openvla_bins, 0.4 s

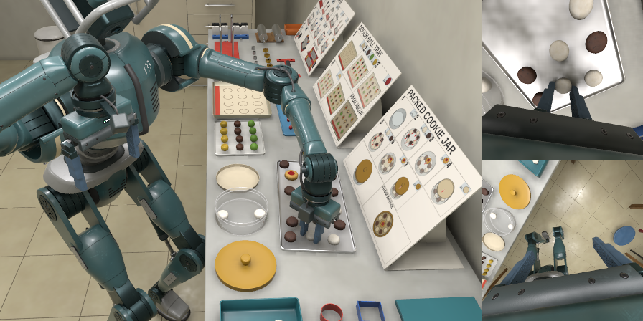R -239 10 796, -1 80 60, -60 48 -64, 110. L 172 183 1094, 0 80 61, 74 41 -54, 29. Base. Camera 821, 1 -80 -60

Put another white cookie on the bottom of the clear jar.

128 128 128 128 128 128 255 125 112 119 127 123 124 65 128 128 128
